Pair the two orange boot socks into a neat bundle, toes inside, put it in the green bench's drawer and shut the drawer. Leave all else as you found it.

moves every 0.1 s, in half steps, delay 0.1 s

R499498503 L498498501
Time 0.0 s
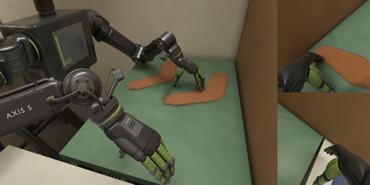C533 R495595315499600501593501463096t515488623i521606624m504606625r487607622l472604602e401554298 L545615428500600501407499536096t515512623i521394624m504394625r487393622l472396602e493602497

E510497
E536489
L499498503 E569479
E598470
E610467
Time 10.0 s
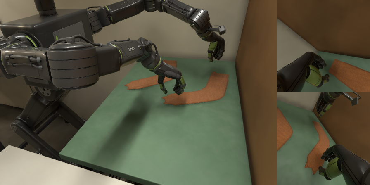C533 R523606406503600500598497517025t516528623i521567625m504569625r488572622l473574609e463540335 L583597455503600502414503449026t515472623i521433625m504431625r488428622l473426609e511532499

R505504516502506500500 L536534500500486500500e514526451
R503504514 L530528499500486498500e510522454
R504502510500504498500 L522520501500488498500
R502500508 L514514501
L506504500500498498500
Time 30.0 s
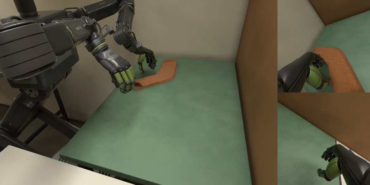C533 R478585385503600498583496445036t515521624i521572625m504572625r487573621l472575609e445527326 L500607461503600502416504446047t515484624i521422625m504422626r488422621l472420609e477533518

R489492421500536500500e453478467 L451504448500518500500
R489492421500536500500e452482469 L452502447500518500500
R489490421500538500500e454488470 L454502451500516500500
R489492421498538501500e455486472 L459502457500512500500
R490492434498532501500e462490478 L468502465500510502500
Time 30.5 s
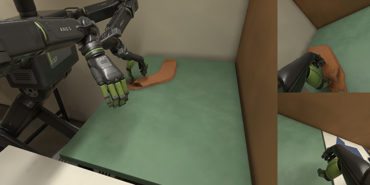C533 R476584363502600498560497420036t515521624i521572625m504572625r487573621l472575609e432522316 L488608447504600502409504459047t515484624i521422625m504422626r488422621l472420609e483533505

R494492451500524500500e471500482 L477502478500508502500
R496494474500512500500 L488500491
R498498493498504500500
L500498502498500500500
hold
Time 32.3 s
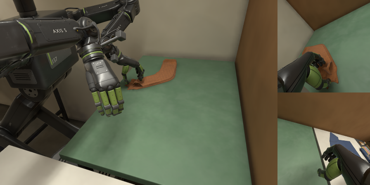C533 R475583354502600497547496412036t515521624i521572625m504572625r487573621l472575609e426521313 L484613444505600502407506464052t515487624i521420625m504420626r488419621l472417609e485536498

L497516503
L498510501
L500506502
hold
L498504501
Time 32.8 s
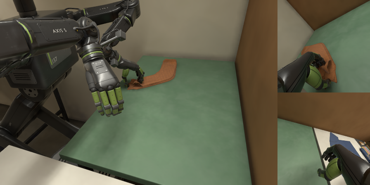C533 R475583354502600497547496412036t515521624i521572625m504572625r487573621l472575609e426521313 L484616444507600503407508464052t514487624i521420625m504419626r488419621l472417609e485539497

L498502501
hold
L500502502t501495500i500505500m500506499r500505500l500504500
L503502503
L505500505m500505500r500505500l500504500
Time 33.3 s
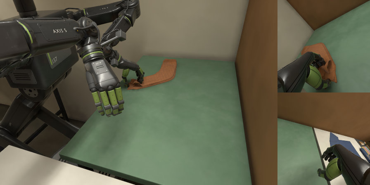C533 R475583354502600497547496412036t515521624i521572625m504572625r487573621l472575609e426521313 L484616444507600502407507464049t514486624i521422625m504422625r488421621l472419609e485539497

L505500505t500495500i500505500m500504500r500505500l500504500
L505500505t500496500m500504500r500505500l500505500
L505500505t500496500i500504500m500505500r500505500
L505500505t500496500i500504500m500504500r500505500l500505500
L505500503t500496500i500504500m500504500r500505500l500505500
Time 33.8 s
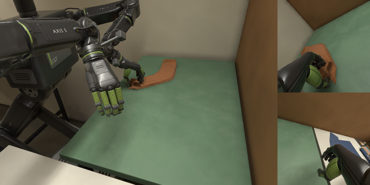C533 R475583354502600497547496412036t515521624i521572625m504572625r487573621l472575609e426521313 L485616445507600503407507464037t515481624i521429625m504429625r488429621l472425609e485539498

L505500503t500496500i500504500m500504500r500505500l500505500
L505500505t500496500i500504500m500504500r500505500l500505500
L505500505t500496500i500504500m500504500r500505500l500505500
L505500503t500495500i500504500m500504500r500505500l500506500
L505500503t500501500i500504500m500504500r500505500l500506500
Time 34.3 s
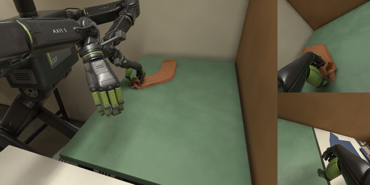C533 R475583354502600497547496412036t515521624i521572625m504572625r487573621l472575609e426521313 L487616445507600503407508464026t515477624i521435625m504435625r488437621l472433609e485539499

L505500505i500504500m500504500r500505500l500506500
L505500505i500504500m500504500r500505500l501506500
L507502504i500504500m500504500r500505500l501506500
L507502504i500504500m500504500r500505500l500506500
L505502505i500504500m500504500r500505500l500506500
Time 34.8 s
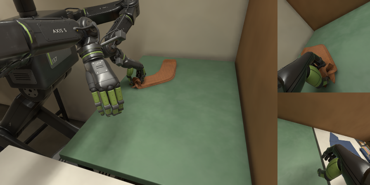C533 R475583354502600497547496412036t515521624i521572625m504572625r487573621l472575609e426521313 L489616446507600503407507464023t515480624i521442625m504442625r488444622l473443609e484538501

L505500505i500504501m500504501r500505500l500506500
Li500504501m500503501r500505500l500506500
L501502502i500504500m500504500r500505500
Li500506499m500504500
Li500505499m500504500
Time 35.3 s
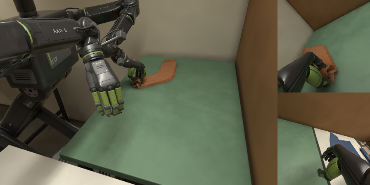C533 R475583354502600497547496412036t515521624i521572625m504572625r487573621l472575609e426521313 L490616447507600503407508464015t515479624i521448626m504448625r488452622l472451610e484538502

Lm500504500
Lt500494500i500501500m500499500
Lt502478496i499508497m500503499
Lt504463488i498515492m500507496
Lt505458481i497521489m501511495
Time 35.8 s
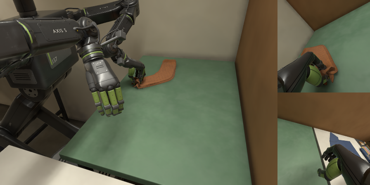C533 R475583354502600497547496412036t515521624i521572625m504572625r487573621l472575609e426521313 L490616447507600503407508464002t515470624i521454624m504452624r488453622l472451610e484538502

Lt505462482m501511495
hold
L498494501t506461481
L501474504497492503500m502510495
L506454508497486505500
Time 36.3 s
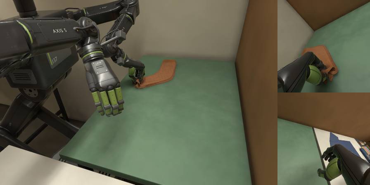C533 R475583354502600497547496412036t515521624i521572625m504572625r487573621l472575609e426521313 L490616447507600503407507464000t515467624i521453624m504454625r488453622l472451610e484538502

L509442513497482505500t505461480
L511442515499480504500
L513450514500484502500e490470514
L512464511500488502500e491476510
L504482507
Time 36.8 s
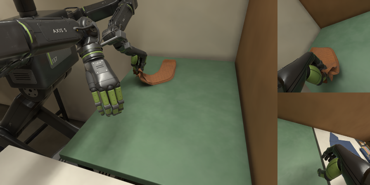C533 R475583354502600497547496412036t515521624i521572625m504572625r487573621l472575609e426521313 L493602450503600502414503450000t515467624i521453625m504454625r488453622l472451610e482531507

hold
hold
hold
L515478516500490500500
L531456533500482500500
L541448543500476500500e476456529
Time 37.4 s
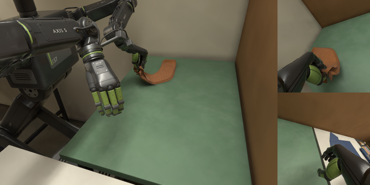C533 R475583354502600497547496412036t515521624i521572625m504572625r487573621l472575609e426521313 L495600451502600502416503446000t515467624i521453625m504454625r488453622l472451610e481529509

L546454549500474500500e475456527
L553462552500474498500e480478530
L556472555500474498500e486498532
L560484558500474500500e489502526
L559496560500474500500e493508521
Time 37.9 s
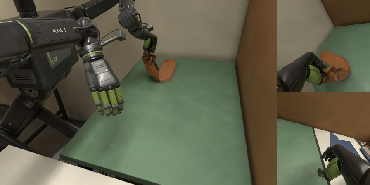C533 R475583354502600497547496412036t515521624i521572625m504572625r487573621l472575609e426521313 L508589464502600502431503428000t514466624i521453625m504454625r488453622l472451610e475522517

L558508558500474498500e496512517
L554522555500474498500
L551534550500474498500
L546546547500472500500
L538552536500474500500
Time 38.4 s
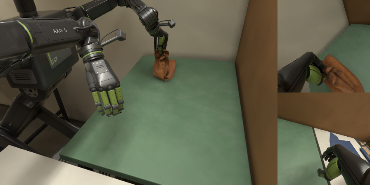C533 R475583355502600497547496412036t515521624i521572625m504572625r487573621l472575609e426521313 L524593479501600503450503413000t514466623i521453625m504454625r488453622l472451610e475527521

L528552528500478498500
L518550519500480498500
L511546513500482498500e513522483
L508542508500484498500
L505536505500486498500
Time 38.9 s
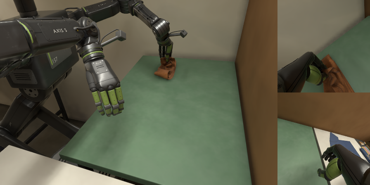C533 R475583355502600497547496412036t515521624i521572625m504572625r487573621l472575609e426521313 L531608486500600503469503405000t513466623i521453625m504454625r488453622l472451610e479535517

L501522504
L500506502
hold
hold
hold
L500496502t506463482
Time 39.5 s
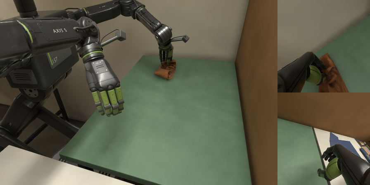C533 R475583355502600497547496412036t515521624i521572625m504572625r487573621l472575609e426521313 L532613487501600504475504403000t513466623i521453625m504454625r488453622l472451610e480538515

L499494504t505471488i498513493m501504496r500496500l500496500
L500494506t503488497i500497500m500492500r500492500l499490500
L500494506t502502501i500486501m500486500r500488500l501488500
L499494506t501505501i499487500m500487500r500486501l500489500
L499494504t501505502i499490500r500493500
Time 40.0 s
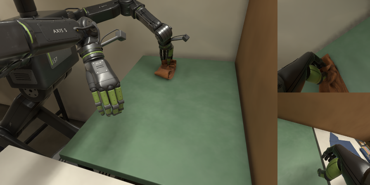C533 R475583355502600497547496412036t515521624i521572625m504572625r487573621l472575609e426521313 L533612488501600504475504403005t515464623i522444626m504443625r488444621l472441609e479538516

L497490495t500514501i499484500m500486500r500488500l500489500
L494484484t500513500i500487500m500487500r500491499l500490500
L491484471r500490500l500490500
L487488460r500493500l500492500
L487492453
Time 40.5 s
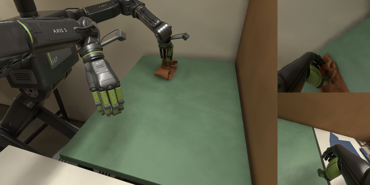C533 R475583355502600497547496412036t515521624i521572625m504572625r487573621l472575609e426521313 L531609484501600504475504403038t515480624i521426625m504426625r488429621l472427610e480536515

L486492449e511492466
L487492447
L485492447
L484496450
L488496458
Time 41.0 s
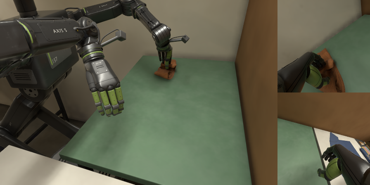C533 R475583355502600497547496412036t515521624i521572625m504572625r487573621l472575609e426521313 L528608470501600504475504403040t515480624i521426625m504426625r488425622l472423610e483536506

L492498475
hold
hold
hold
hold
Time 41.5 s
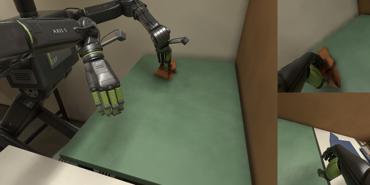C533 R475583355502600497547496412036t515521624i521572625m504572625r487573621l472575609e426521313 L527608466501600504475504403040t515480624i521426625m504426625r488425622l472423610e484536501

L483496487498508500500
L468496473498514500500
R498498501 L471506468500510500500
L482516473
L491516485
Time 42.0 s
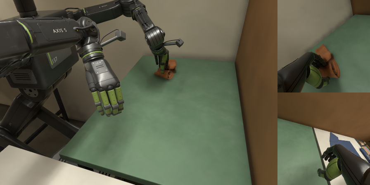C533 R475583355502600497547496412036t515521624i521572625m504572625r487573621l472575609e426521313 L522609460501600503469504405040t515480624i521426625m504426625r488425622l472423610e484536501

hold
hold
hold
hold
hold
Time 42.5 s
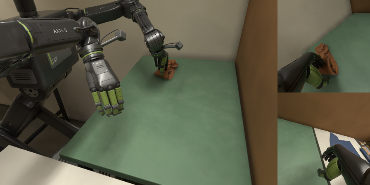C533 R475583355502600497547496412036t515521624i521572625m504572625r487573621l472575609e426521313 L521610459501600503469503405040t515480624i521426625m504426625r488425622l472423610e485537499

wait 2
L500500502
L503514511
L505530520
L502530517
L500522508
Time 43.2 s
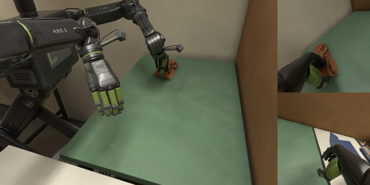C533 R475583355502600497547496412036t515521624i521572625m504572625r487573621l472575609e426521313 L522615462501600503469503405040t515480624i521426625m504426625r488425622l472423610e485539500

L499512504
L498508501
L498506501
L500504502
Lm501499501
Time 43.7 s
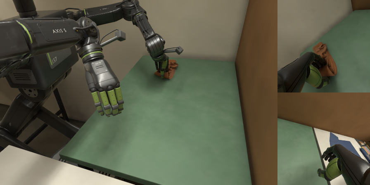C533 R475583354502600497547496412036t515521624i521572625m504572625r487573621l472575609e426521313 L522616462502600504469504405039t515480624i521427625m504426625r488425622l472423610e485541500

Lt500495500i500504500m500503501r500505500l500504500
L499502504m500504501
L499502506t500495500i500504500r500505500
L498504508t500496500i500504500m500505500r500505500l500505500
L500504508t500496500i500504500m500505500r500505500
